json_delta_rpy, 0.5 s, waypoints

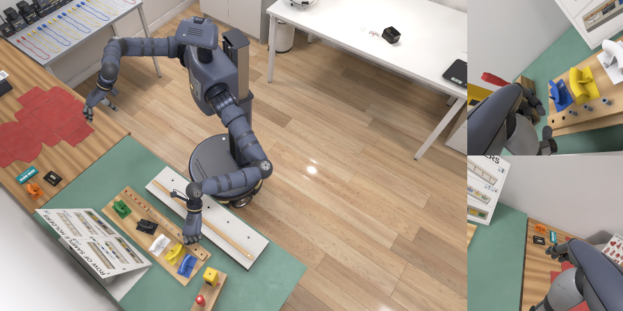R 568 17 334, 0 0 -100, 100 0 0, 96, tips 15 -12 123, 21 106 124, 4 106 125, -13 107 122, -28 104 102. L 432 632 92, -8 23 -97, -74 -66 -10, 9, tips 18 -30 107, 18 -64 108, 7 -44 74, -10 -40 66, -21 -39 60. Base. Camera 471 1151 1444, -23 -50 -84, -88 47 -3

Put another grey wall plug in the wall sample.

{"right": {"position": {"x": -0.8, "y": -0.3, "z": 0.5}, "rotation": {"roll": 0.1, "pitch": 0.0, "yaw": 0.0}}, "left": {"position": {"x": 28.0, "y": -1.4, "z": -35.6}, "rotation": {"roll": -3.0, "pitch": 4.7, "yaw": 9.1}, "thumb": {"thumb_x": 0.0, "thumb_y": 0.8, "thumb_z": 0.0}, "index": {"index_x": 0.0, "index_y": 0.1, "index_z": -0.1}, "middle": {"middle_x": 0.0, "middle_y": -0.1, "middle_z": -0.3}, "ring": {"ring_x": -0.1, "ring_y": -0.2, "ring_z": 0.0}, "little": {"little_x": 0.2, "little_y": 0.1, "little_z": 0.0}}}
